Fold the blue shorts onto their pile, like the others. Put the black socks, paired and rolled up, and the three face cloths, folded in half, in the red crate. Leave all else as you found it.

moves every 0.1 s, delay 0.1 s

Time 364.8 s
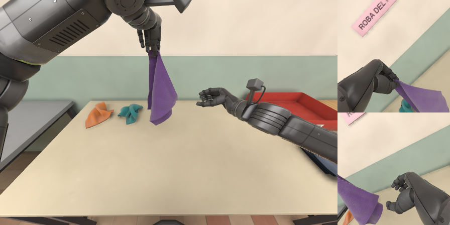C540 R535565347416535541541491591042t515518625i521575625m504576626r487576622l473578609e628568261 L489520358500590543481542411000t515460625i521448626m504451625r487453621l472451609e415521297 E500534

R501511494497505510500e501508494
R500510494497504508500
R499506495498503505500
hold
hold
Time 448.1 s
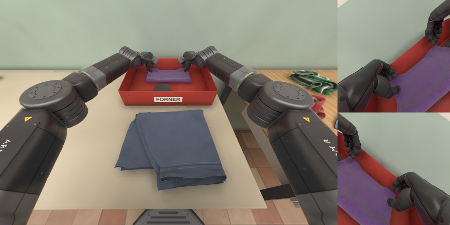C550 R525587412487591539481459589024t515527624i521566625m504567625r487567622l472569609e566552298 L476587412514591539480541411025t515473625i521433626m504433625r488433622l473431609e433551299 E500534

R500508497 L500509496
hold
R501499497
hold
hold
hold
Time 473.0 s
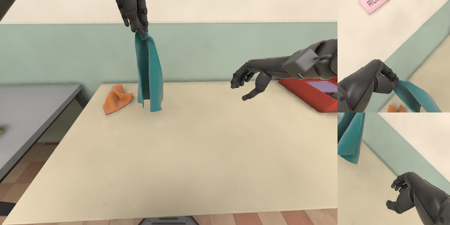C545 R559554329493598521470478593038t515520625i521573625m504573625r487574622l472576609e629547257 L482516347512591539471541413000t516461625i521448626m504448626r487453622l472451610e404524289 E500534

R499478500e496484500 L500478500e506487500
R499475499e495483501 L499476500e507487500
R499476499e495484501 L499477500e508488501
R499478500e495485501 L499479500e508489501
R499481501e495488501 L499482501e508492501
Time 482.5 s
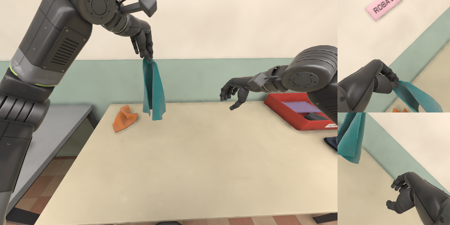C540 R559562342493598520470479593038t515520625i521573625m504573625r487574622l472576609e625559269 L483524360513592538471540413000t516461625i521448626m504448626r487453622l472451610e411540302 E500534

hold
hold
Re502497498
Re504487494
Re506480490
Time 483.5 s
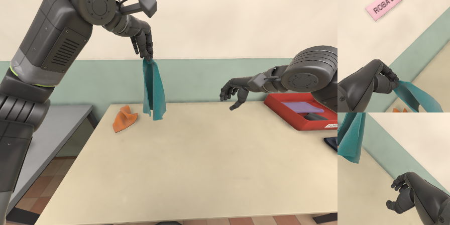C540 R559562342493598520470479593038t515520625i521573625m504573625r487574622l472576609e628547264 L483524360513592538471540413000t516461625i521448626m504448626r487453622l472451610e411540302 E500534

Re501483492
Re501484492
Re499483494
Re500483493 Le502502502
R499498499e499485494
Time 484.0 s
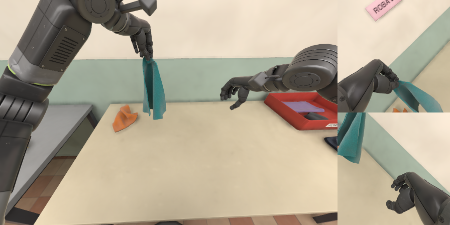C540 R559562342493598520471479593038t515520625i521573625m504573625r487574622l472576609e628538259 L482524360513592538471540413000t516461625i521448626m504448626r487453622l472451610e411539302 E500534

Re499492497
hold
hold
hold
hold
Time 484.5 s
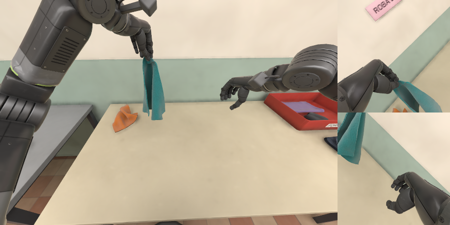C540 R559562342493598520471479593038t515520625i521573625m504573625r487574622l472576609e628536258 L483524360513592538471540413000t516461625i521448626m504448626r487453622l472451610e411540302 E500534

hold
R496499499500501502500 L499498499500502500500
R493499499500502505500 L499498500500504500500
R490500499500502507500 L499498500500505500500
R489500500499502508500 L499498500500506500500
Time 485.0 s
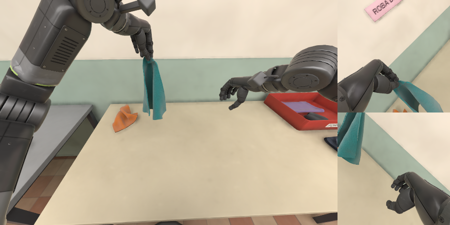C540 R557562342489597520473478594038t515520625i521573625m504573625r487574622l472576609e628536259 L483523360514592538468540414000t516461625i521449626m504448626r487453622l472451610e411540302 E500534

R488500500499502508500 L499497500500506500500
R488500500499503509500 L499497500500507500500
R487501500499503510500 L499497501500507500500
R487501500499503511500 L500497501500508499500
R485501500499503511500 L500497500501509499500
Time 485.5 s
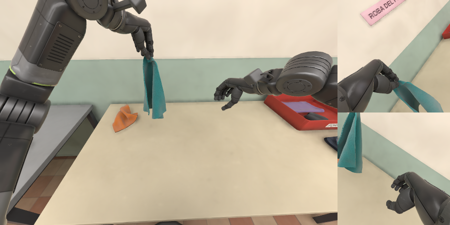C540 R551563342474595519481476595038t515520625i521573625m504573625r487574622l472576609e628538260 L483522361518592536458540418000t516461625i521449626m504448626r487453622l472451610e410542302 E500534

R485501500499504512500 L500498500501509500500
R484501499499504512500 L500497501500509500500
R483501499499504512500 L500497501500509500500
R483501500499504513500e498501504 L500497501500510500500
R482502500498504514500 L500497501500510500500
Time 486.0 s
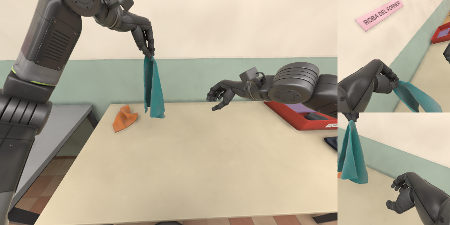C540 R542563343455587519493475597038t515520625i521573625m504573625r487574622l472576609e627540262 L484522362524592532445540427000t516461625i521449626m504448626r487453622l472451610e411543302 E500534

R482502500498504514500 L500496501500510500500
R482503500499504514500 L500497502500510500500
R482503500499504514500 L501497502500510499500
R481502499499504514500 L501497501500511499500
R481502499498504514500 L501497501500511500500
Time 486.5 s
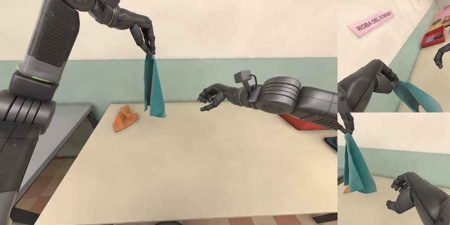C540 R531565343435572522508478597038t515520625i521573625m504573625r487574622l472576609e626543265 L485521363530592526431540439000t516461625i521449626m504448626r487453622l472451610e413544303 E500534

R482502500498504514500 L500497501500510500500
R482502500499504514500 L500496501500510500500
R482503499499504514500 L500496501500510500500
R482503499498504514500 L500497501500510500500
R482503500498504513500e494512512 L501497501501510500500
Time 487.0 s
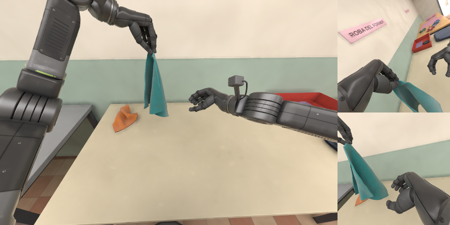C540 R522566344420555525520485597038t515520625i521573625m504573625r487574622l472576609e624550270 L486519364534592520421540453000t516460625i521449626m504448626r487453622l472451610e417542305 E500534

R483502500499504512500 L501497501501509500500
R484502500499504512500 L500497501500509500500
R485502499499504512500 L500497501500508500500
R485502499499504511500 L500497501500508500500
R486502499499503510500 L501497500500508500500
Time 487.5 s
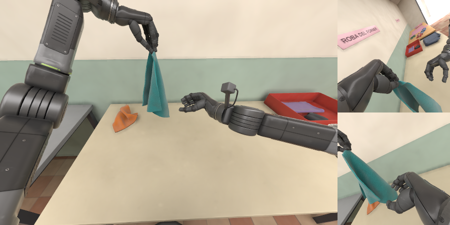C540 R513567345412537530529492595038t515520625i521573625m504573625r487574622l472576609e620558276 L486519365537592515415540466000t515460625i521449626m504448626r487453622l472451610e422540306 E500534

R486502499499503510500 L501497500500507500500
R488502500499503509500 L500497500500506500500
R488501499499502508500 L500498500500506500500
R490501499499502507500 L500498500500505500500
R491501499499502506500 L500498499500505500500
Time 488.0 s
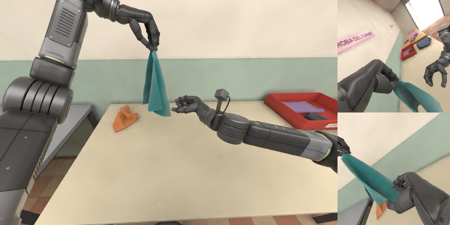C540 R508568345409525533533498594038t515520625i521573625m504573625r487574622l472576609e616566281 L487518366539592511412540475000t515460625i521449626m504448625r487453622l472451610e427536306 E500534

R495500499500501504500
R498499499
hold
hold
hold
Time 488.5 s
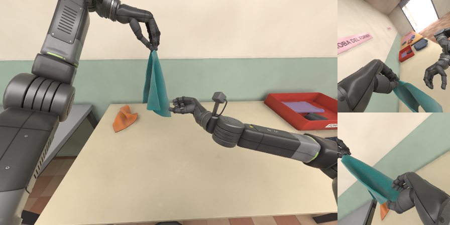C540 R506568345408521534535500594038t515520625i521573625m504573625r487574622l472576609e615568282 L487518366539592509411540478000t515460625i521449626m504449625r487453622l472451610e428535306 E500534

hold
R499500500
hold
hold
hold
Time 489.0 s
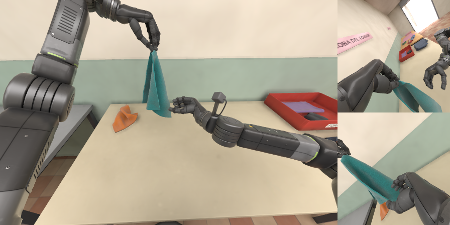C540 R506568345408521534535500594038t515520625i521573625m504573625r487574622l472576609e614568282 L487518366539592509411540478000t515460625i521449626m504449625r487453622l472451610e428535306 E500534

hold
hold
hold
hold
hold
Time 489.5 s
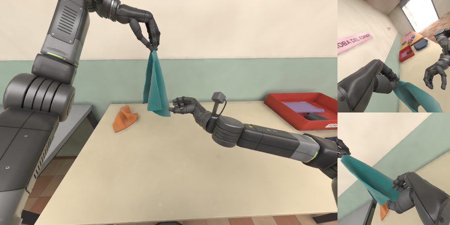C540 R506568345408521534535500594038t515520625i521573625m504573625r487574622l472576609e614568282 L487518366539592509411540478000t515460625i521449626m504449625r487453622l472451610e428535306 E500534

hold
hold
hold
hold
hold
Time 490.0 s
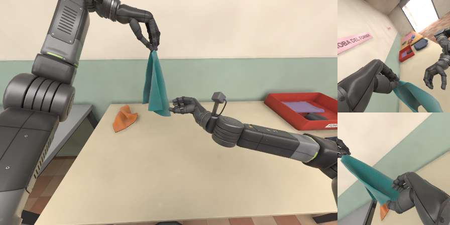C540 R506568345408521534535500594038t515520625i521573625m504573625r487574622l472576609e614568282 L487518366539592509411540478000t515460625i521449626m504449625r487453622l472451610e428535306 E500534

hold
hold
hold
hold
hold
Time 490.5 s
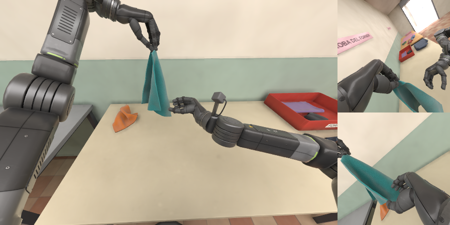C540 R506568345408521534535500594038t515520625i521573625m504573625r487574622l472576609e614568282 L487518366539592509411540478000t515460625i521449626m504449625r487453622l472451610e428535306 E500534

hold
hold
hold
hold
hold
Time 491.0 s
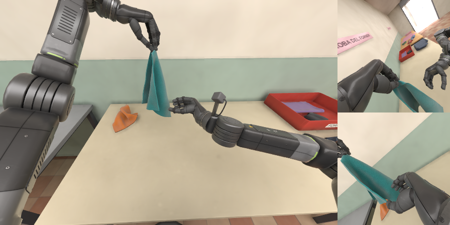C540 R506568345408521534535500594038t515520625i521573625m504573625r487574622l472576609e614568282 L487518366539592509411540478000t515460625i521449626m504449625r487453622l472451610e428535306 E500534

hold
hold
hold
hold
hold
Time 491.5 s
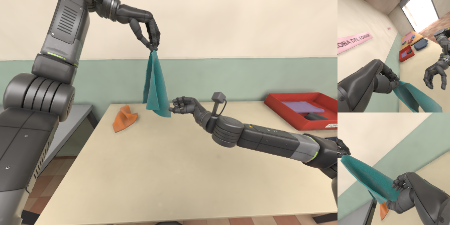C540 R506568345408521534535500594038t515520625i521573625m504573625r487574622l472576609e614568282 L487518366539592509411540478000t515460625i521449626m504449625r487453622l472451610e428535306 E500534

hold
hold
hold
hold
hold
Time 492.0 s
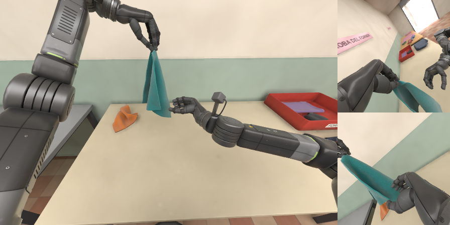C540 R506568345408521534535500594038t515520625i521573625m504573625r487574622l472576609e614568282 L487518366539592509411540478000t515460625i521449626m504449625r487453622l472451610e428535306 E500534

hold
hold
hold
hold
hold
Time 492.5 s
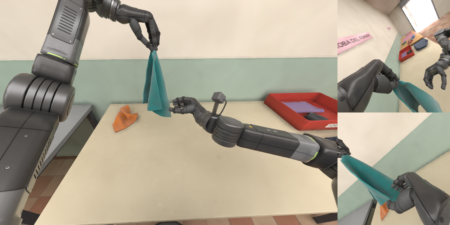C540 R506568345408521534535500594038t515520625i521573625m504573625r487574622l472576609e614568282 L487518366539592509411540478000t515460625i521449626m504449625r487453622l472451610e428535306 E500534

hold
hold
hold
hold
hold
